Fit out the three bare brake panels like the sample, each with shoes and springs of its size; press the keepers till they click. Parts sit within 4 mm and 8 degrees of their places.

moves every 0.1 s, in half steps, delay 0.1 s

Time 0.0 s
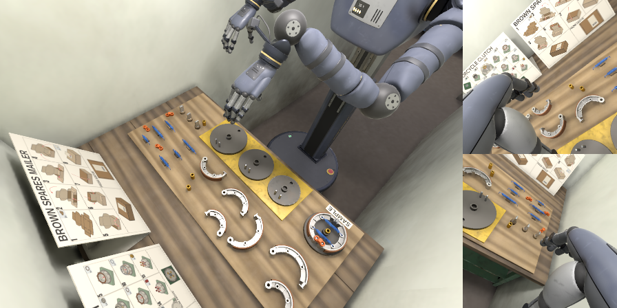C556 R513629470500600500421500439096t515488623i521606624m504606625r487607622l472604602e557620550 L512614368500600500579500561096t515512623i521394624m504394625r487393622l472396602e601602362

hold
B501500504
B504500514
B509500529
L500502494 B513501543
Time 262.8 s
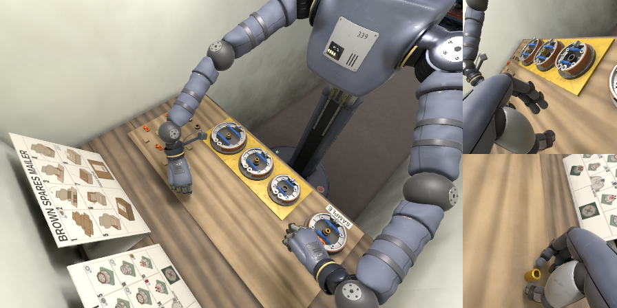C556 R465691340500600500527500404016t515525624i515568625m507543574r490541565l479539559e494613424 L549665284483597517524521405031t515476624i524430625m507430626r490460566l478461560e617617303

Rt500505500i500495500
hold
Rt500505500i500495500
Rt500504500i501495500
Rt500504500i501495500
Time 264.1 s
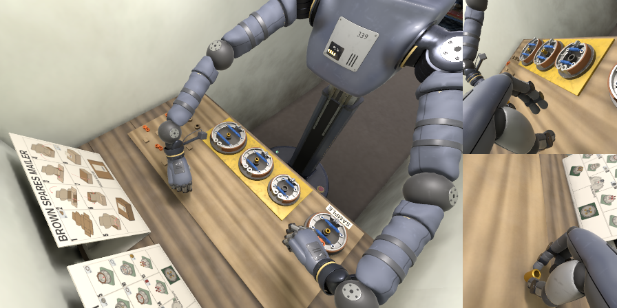C556 R465689340500600500527500404003t515533624i517559625m507543571r490541562l479539557e494612425 L549665284483597517524521405031t515476624i524430625m507430626r490460566l478461560e617617303

R522428500i502485495m500500497r500500497l501501498e463450538
R547428499m500500497r500500497l500500498
R575442500
R595464501m500500497r500501497l500500498
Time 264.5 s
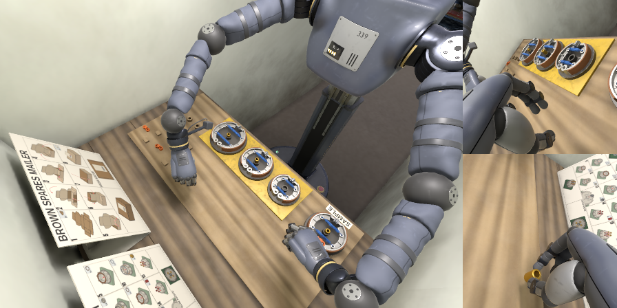C556 R473675340500600500527500404003t515533624i517559626m507544567r490541559l479540554e487603433 L549665284483597517524521405031t515476624i524430625m507430626r490460566l478461560e617616303

R603480500
R605492499
R605498499m500501498r499501499l500501499e497468486
R605500499e500468478
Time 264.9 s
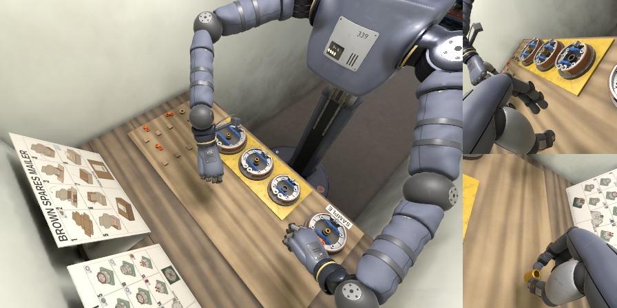C556 R494671340499600500527500404003t515533624i517559626m507544565r490541557l479540552e484596437 L549665284483597517524521405031t515476624i524430625m507430626r490460566l478461560e617616303

R606498501e505484474
R606498501e509496473
R606500501502500499500
R605500499
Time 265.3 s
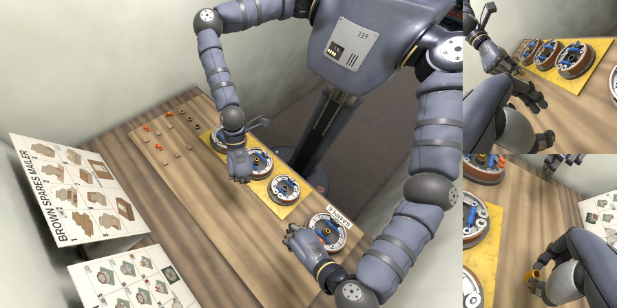C556 R517671339500600500528500404003t515533624i517559626m507545563r490542556l478541552e484592432 L549665284483597517524521405031t515476624i524430625m507430626r490460566l478461560e617617303

R605500499
R603502500
R603506500
R597516500
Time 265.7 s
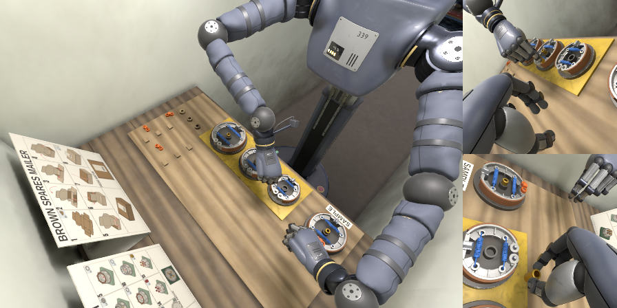C556 R540672339500600501528501404003t515533624i517559626m507545563r490542556l478541552e488597425 L549665284483597517524521405031t515476624i524430625m507430626r490460566l478461560e617617303

R582528500
R556536501t503515495r500501499l500501499e527536476
R528538500
R507530502
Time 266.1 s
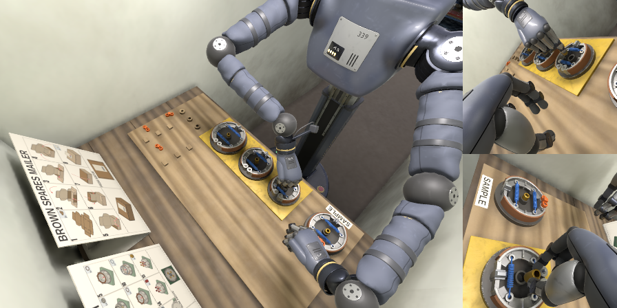C556 R555678339500600501527501404003t515533624i517559626m507545563r490542556l478542551e494605418 L549665284483597517524521405031t515476624i524430625m507430626r490460566l478461560e617617303

R499516503
hold
R500500500
hold
R500500500496500500500
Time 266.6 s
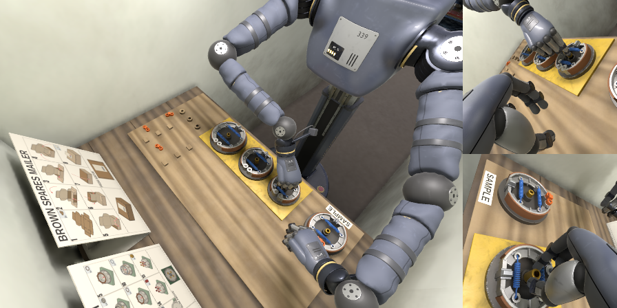C556 R555681339500600501527501404003t516533624i517559626m507545563r490543555l478542551e496608418 L549665284483597517524521405031t515476624i524430625m507430626r490460566l478461560e617617303

R499500498490498497500
R497500499490498497500
R498502501
R501506502
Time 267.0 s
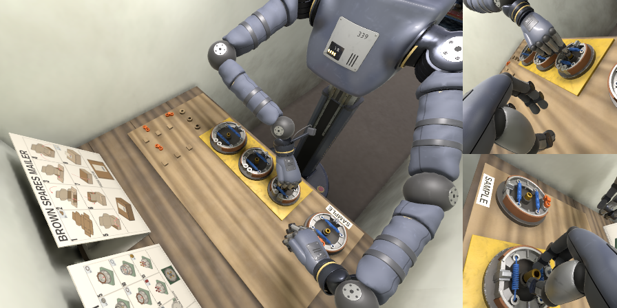C556 R555681338501600496528495404003t516533624i517559626m507545563r490543555l478542551e495610420 L549665284483597517524521405031t515476624i524430625m507430626r490460566l478461560e617617303

R500508500
R500506500
R498506501
R499506503
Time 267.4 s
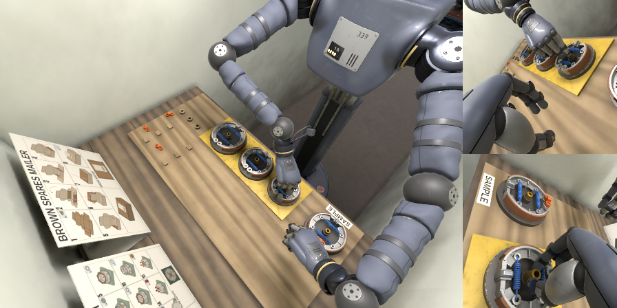C556 R555682338501600495528495404003t516533624i517559626m507545563r490543555l478542551e495611421 L549665284483597517524521405031t515476624i524430625m507430626r490460566l478461560e617617303

hold
hold
hold
R498508501t504523492i503477490r500500501l501499501
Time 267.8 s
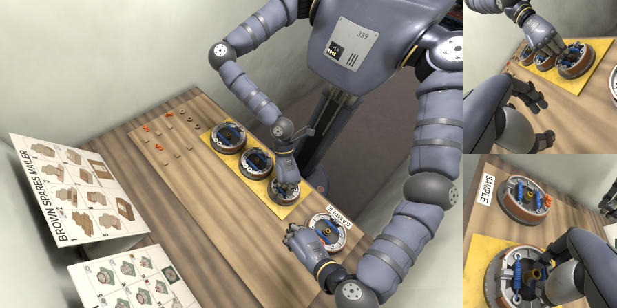C556 R555683338501600495528495404003t516533624i517559626m507545563r490543555l478542551e495611421 L549665284483597517524521405031t515476624i524430625m507430626r490460566l478461560e617617303

R498510501t505530488i505470485
R497516503t505530487i505470484
R497520503i504469484
R495524504r500501499l500500499
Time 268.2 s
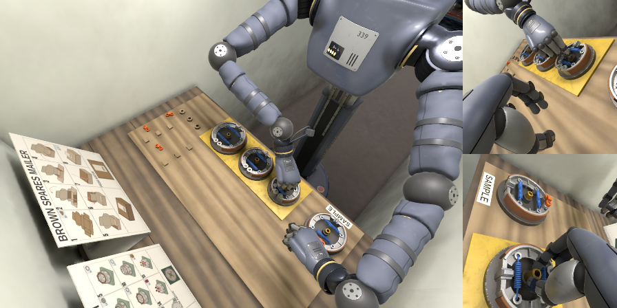C556 R555683338501600495528494404002t516534624i516559625m507545563r490543556l478541552e496612421 L549665284483597517524521405031t515476624i524430625m507430626r490460566l478461560e617617303

R495528504
R495530504
R494530502t502530486
R493526503
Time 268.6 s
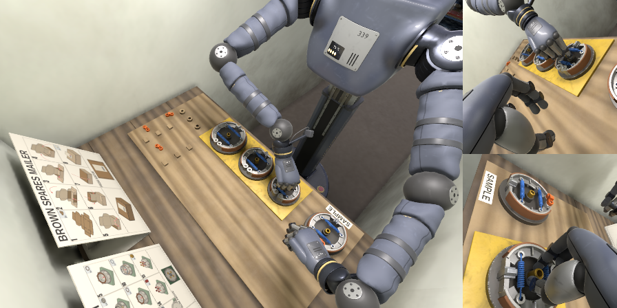C556 R555685338502600494529494404001t517535624i516558625m507544563r490543556l478541551e496613421 L549664284483597517524521405031t515476624i524430625m507430626r490460566l478461560e617617303

hold
R492516501
R494510500
R495504498
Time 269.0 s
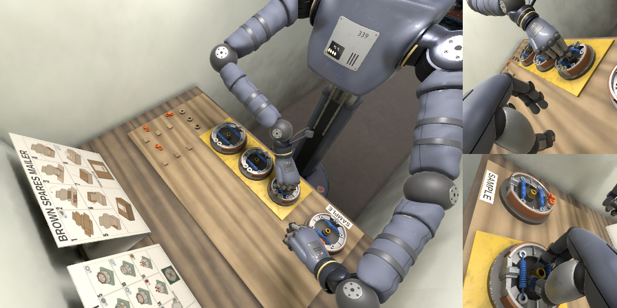C556 R556686339502600494529494404001t517535623i516558625m507544563r490543556l478541551e496614421 L550664285483597517524521405031t515476624i524430625m507430626r490460566l478461560e617617303

R497500497
R497500497
hold
hold
R500500500
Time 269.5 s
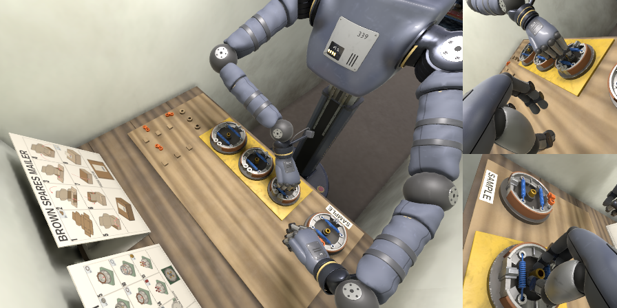C556 R556685339501600495528495404001t517535624i516558625m507544563r490543556l478541551e496613421 L549665284483597517524521405031t515476624i524430625m507430626r490460566l478461560e617617303

hold
hold
hold
Rt501519493i503481492
Rt500503499i500497499
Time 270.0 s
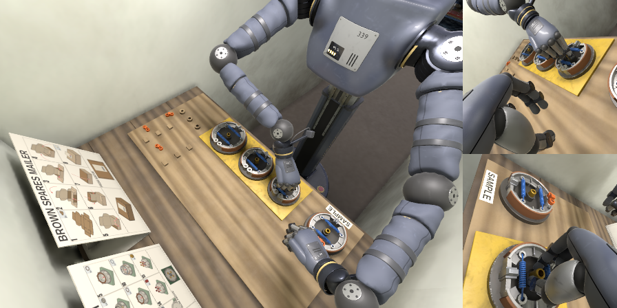C556 R556685339501600495528495404001t517535624i516558625m507544563r490543556l478541551e496614421 L549665284483597517524521405031t515476624i524430625m507430626r490460566l478461560e617617303

Rt500499500i500501500
Rt500498500i500502500
Rt500497500i500503500
Rt500495500i500505500m500500502r500499501l500499501
Rt499495500m500499505r500499502l501498503
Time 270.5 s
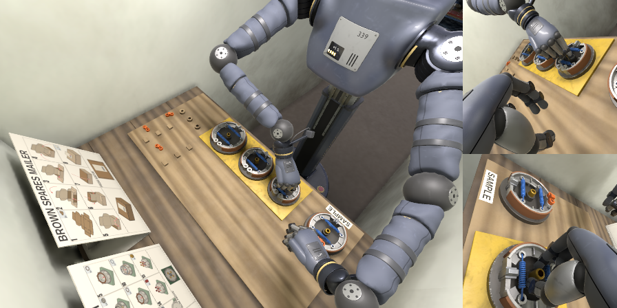C556 R556685338501600495528495404006t517532624i516561625m507544563r490543556l478541551e496613421 L549665284483597517524521405031t515476624i524430625m507430626r490460566l478461560e617617303

Rt499497500m500499504r500498506l500499504
Rm499499507r500499504
Rr500498506l501499506
Rm499500505r500499505l501499504
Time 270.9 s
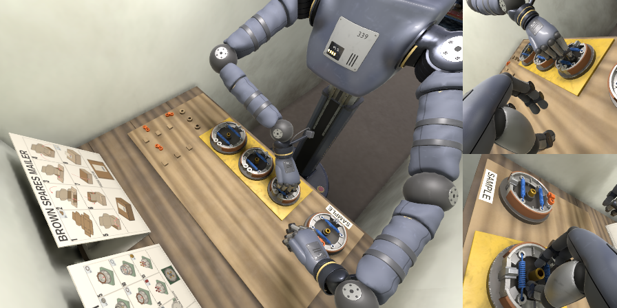C556 R555685338501600495528495404012t516528624i516566626m507543568r490541560l478540554e496613421 L549665284483597517524521405031t515476624i524430625m507430626r490460566l478461560e617617303

Ri499500500m500500502l501499504
R500492500m500500502
R497474499m500501502r500500501
R484458504500504500500
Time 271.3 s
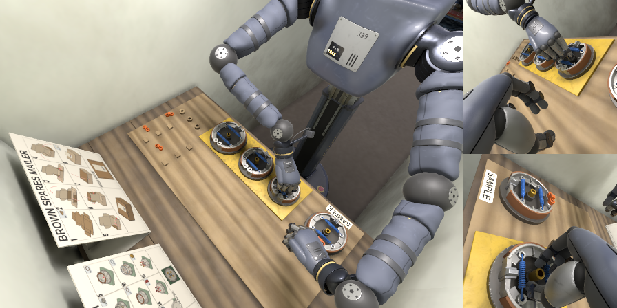C556 R556685338501600495528495404012t516528624i515566626m506543573r490540565l479539559e496613421 L549665284483597517524521405031t515476624i524430625m507430626r490460566l478461560e617617303

R461454520500510500500
R436462534500514500500
R416478544501516502500e459474566
R407492547502518499500e462476573
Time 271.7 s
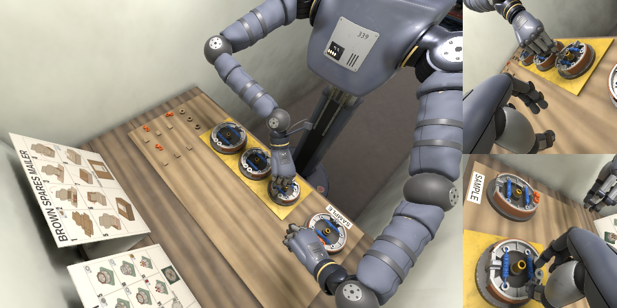C556 R548676342501600495522495403012t516528624i515566626m506544574r490540566l479539559e491608427 L549665284483597518524521405031t515476624i524430625m507430626r490460566l478461560e617617303

R405498548502520499500e468480577
R405500548502520499500e473480577
R405500548501518502500e478480575
R406500550501518502500e483480576
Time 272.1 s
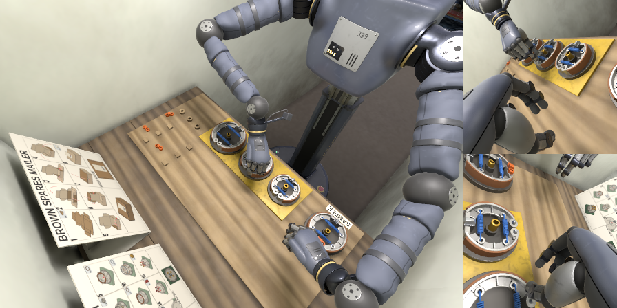C556 R528675353500600496508496400012t516528624i515566626m506544574r490540566l479539559e484603444 L549665284483597517524521405031t515476624i524430625m507430626r490460566l478461560e617617303

R406500550502518499500e487478572
R406500550502518499500e490476568
R405500548502518499500e493474565
R405500548500518500500e498478561
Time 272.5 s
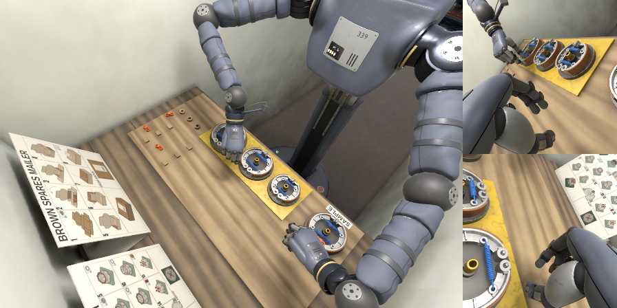C556 R507675364499600496495496400012t516528624i515566626m506544574r490540566l479539559e481599460 L549665284483597517524521405031t515476624i524430625m507430626r490460566l478461560e617617303

R405500548500520500500e500480556
R403500549503520501500e501478551
R403500549503518501500e502478544
R405500548500518500500e504476542
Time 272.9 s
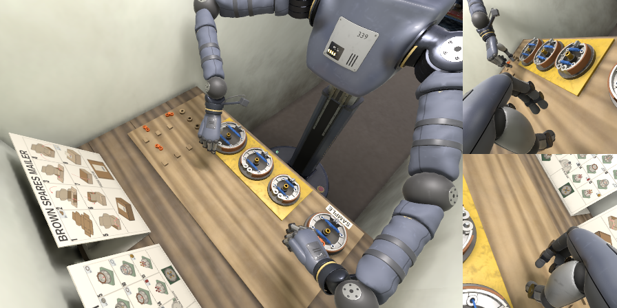C556 R487675375499600497480497402012t516528624i515566626m506544574r490540566l479539559e481594472 L549665284483597517524521405031t515476624i524430625m507430626r490460566l478461560e617617303

R405500548500518500500e504482533
R405498548502518499500e504486526
R405498548502520499500e504482526
R405500548500520500500e503486518
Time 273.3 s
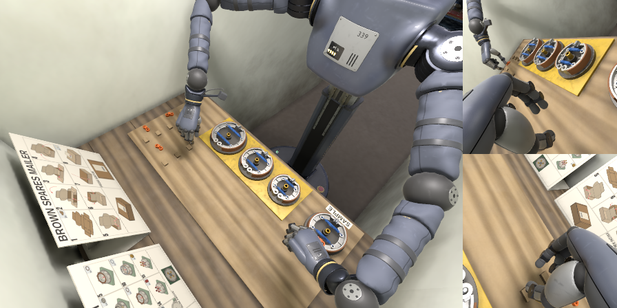C556 R466675386499600498467498405012t516528624i515566626m506544574r490540566l479539559e482590480 L549665284483597517524521405031t515476624i524430625m507430626r490460566l478461560e617617303

R405500548501518502500
R406500550503518501500
R404498551502520499500
R403498549500520500500
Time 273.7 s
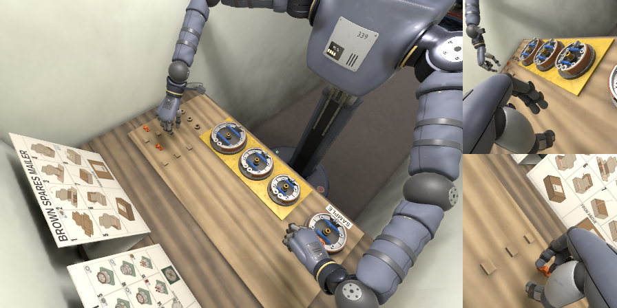C556 R446675396499600499454499411012t516528624i515566626m506544574r490540566l479539559e483587483 L549665284483597517524521405031t515476624i524430625m507430626r490460566l478461560e617617303

R405500548500518500500
R405502548502518499500
R405502548500518500500e497514482
R411510546501518502500
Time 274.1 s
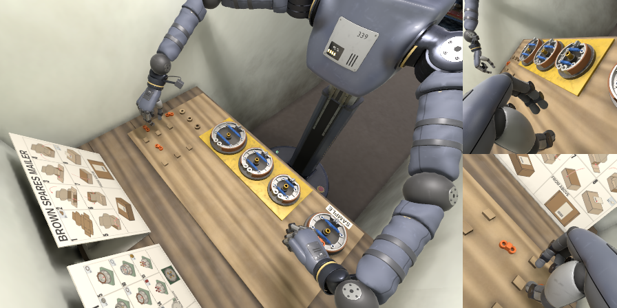C556 R425675407500600499442499418012t516528624i515566626m506544574r490540566l479539559e483590483 L549665284483597517524521405031t515476624i524430625m507430626r490460566l478461560e617617303

R421520540501516502500
R441532530502514499500
R468536517
R487532505501504502500
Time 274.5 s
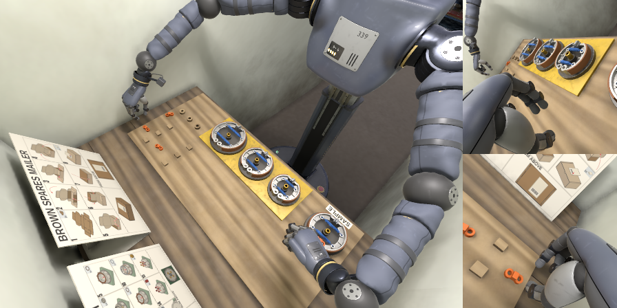C556 R409679416500600500433500426012t516528624i515566626m506544574r490540566l479539559e482596476 L549665284483597517524521405031t515476624i524430625m507430626r490460566l478461560e617616303

R498518501
hold
hold
hold
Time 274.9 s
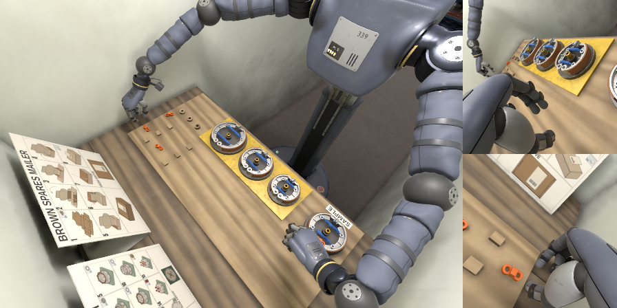C556 R407683417500600500431500427012t516528624i515566626m506544574r490540566l479539559e482599474 L549665284483597517524521405031t515476624i524430625m507430626r490460566l478461560e617616303

R507512491
R513524484
R515530483
R512528487
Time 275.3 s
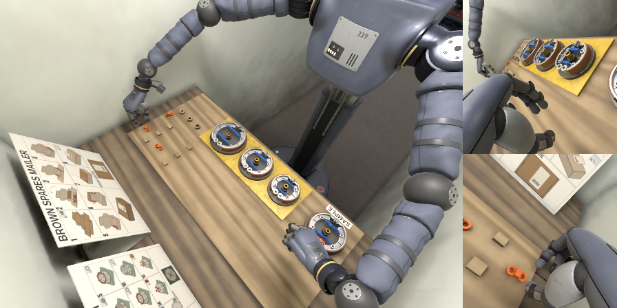C556 R409686415500600500431500427012t516528624i515566626m506544574r490540566l479539559e483601473 L549665284483597517524521405031t515476624i524430625m507430626r490460566l478461560e617616303

R508528493
R505526496
R503520497
R502516499
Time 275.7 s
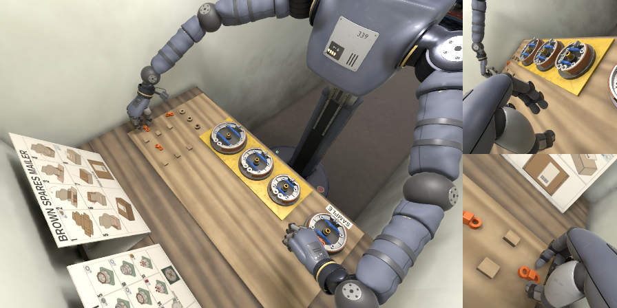C556 R410692413500600500431500427012t516528624i515566626m506544574r490540566l479539559e483604470 L549665284483597517524521405031t515476624i524430625m507430626r490460566l478461560e617616303

R500508500
hold
hold
Rt499503501i500495500
Ri500494500
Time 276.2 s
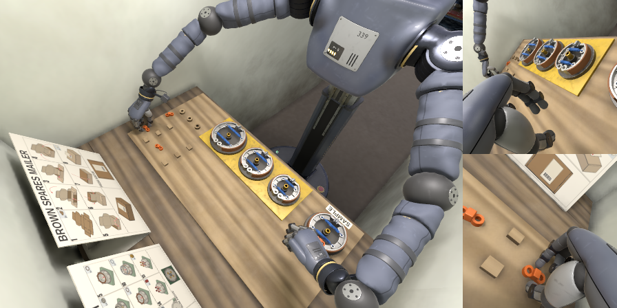C556 R410694413500600500431500427012t516528624i515566626m506544574r490540566l479539559e484606469 L549665284483597517524521405031t515476624i524430625m507430626r490460566l478461560e617616303

Rt500504500i501493499
Rt500506500i501493500
Rt500506500i501494500
hold
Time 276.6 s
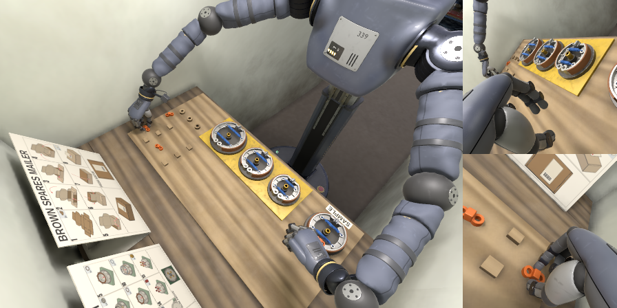C556 R410694413499600500431500427005t515532625i516559625m506544574r490540566l479539559e484606469 L549665284483597517524521405031t515476624i524430625m507430626r490460566l478461560e617616303

Rt500503498i500496498m500500499
Rt501507497i501492497m500500497r500500498l500501498
R500498500t501510496i502490496r500500497l501500497
R499480498m500500497
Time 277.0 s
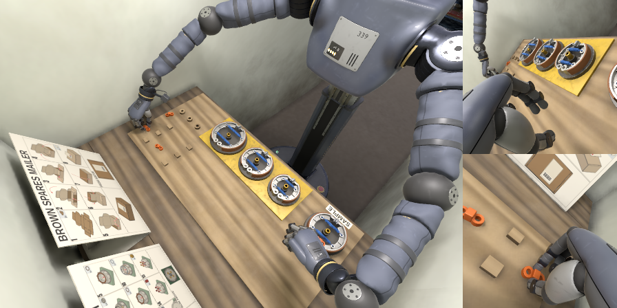C556 R410694413500600500431500427003t515533624i516557626m506544573r490540565l479539559e484606469 L549665284483597517524521405031t515476624i524430625m507430626r490460566l478461560e617616303

R501458497t501510497m500500497r500500497l501500497
R507438486m500500497r500500497e487444520
R515428473m500500497l500500498e484434513
R526438457499502498500m500500497r500500497l500500498
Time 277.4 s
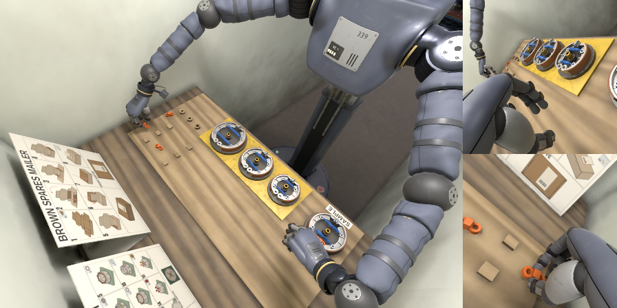C556 R411686412499600500431500427002t515534624i517557625m506544570r490540561l479539555e482599472 L549665284483597517524521405031t515476624i524430625m507430626r490460566l478461560e617617303

R533456448
R529474454m500500497r500501497l500501498
R521482466
R512492482m500500497l500501498
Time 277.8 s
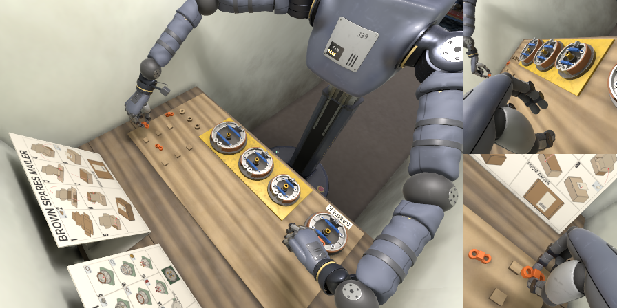C556 R417676402500600500431500428002t515534624i517557625m506544567r491540558l479539553e480589472 L549665284483597517524521405031t515476624i524430625m507430626r490460566l478461560e617617303

Rm500500497r499501499l500501499
hold
hold
Ri501490497m500501500r500501499l500501499
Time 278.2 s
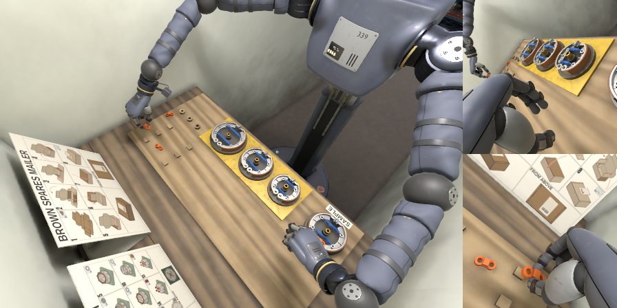C556 R418675400500600500431500428002t515534624i517557625m506544563r490542557l478541552e480588471 L549665284483597517524521405031t515476624i524430625m507430626r490460566l478461560e617617303

Re502510506
Re504520511
Re505524513
Re504524509
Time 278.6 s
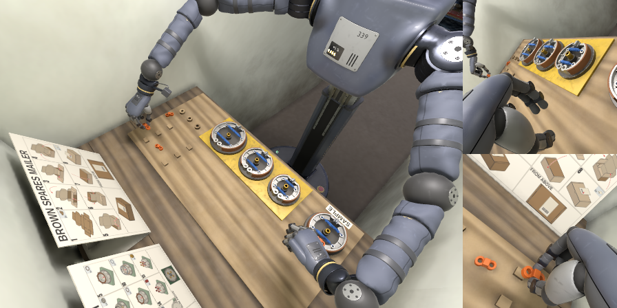C556 R418675400500600500431500428002t515534624i516557626m506545563r490542556l478542551e480590472 L549665284483597517524521405031t515476624i524430625m507430626r490460566l478461560e617617303

hold
hold
hold
R514498486501502502500
